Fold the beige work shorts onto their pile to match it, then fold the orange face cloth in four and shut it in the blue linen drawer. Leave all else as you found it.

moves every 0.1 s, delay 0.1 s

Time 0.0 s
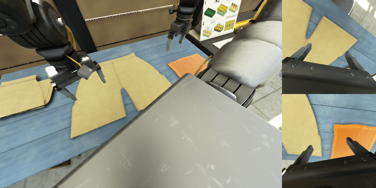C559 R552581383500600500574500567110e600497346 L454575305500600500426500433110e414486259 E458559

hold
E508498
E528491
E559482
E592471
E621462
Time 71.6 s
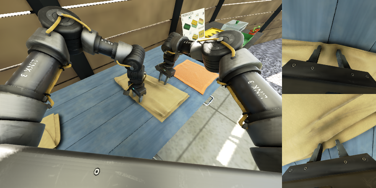C552 R544625380490599491436501576043e570539328 L498625343500600500436500577049e444527338 E505552

R499502501500500501494 L500502500500500500492
hold
hold
R500502501500500500500
R500502501500500500493 L500502500500500499492
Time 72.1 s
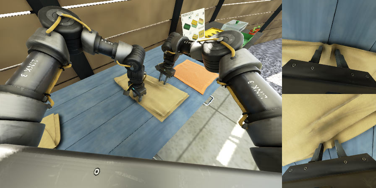C552 R544625380490599491436500576038e570539328 L498625343500600500436499577041e444527338 E505552

hold
hold
hold
R499502501500500500493 L500502500499500500493
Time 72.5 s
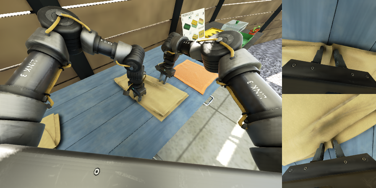C552 R544625380490599490436501576031e569539328 L498625343500600501436500577034e444527338 E505552

hold
hold
R500502500
R500502500501500501494 L500502500500500500492
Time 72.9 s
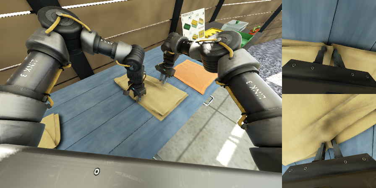C552 R544625380490599490436501577024e569539328 L498625343500600500436500576028e444527338 E505552

hold
hold
R500502501500500500500
R500502501500500500493 L499503500499500501491
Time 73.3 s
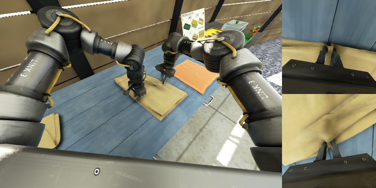C552 R544625380489599491436500577019e570539328 L498625343500600500436500576020e444527338 E505552

hold
L499503500500500500493
hold
R499502501500500500495
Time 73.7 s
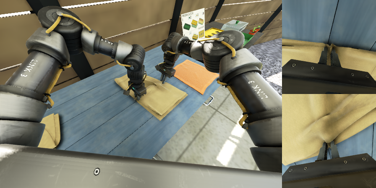C552 R544625380489599491436500577013e570539328 L498624343501600500435500576011e443527338 E505552

hold
hold
hold
R500502501500500500495
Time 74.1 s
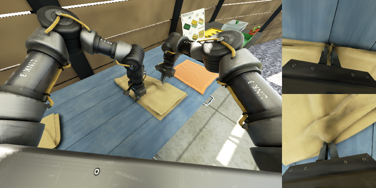C552 R544625380489599491436500577010e570539328 L498624343501600500435500576011e443527338 E505552

hold
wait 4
R500498500 L499500500
R500493500 L499495500
R500489500 L499490500500501501490
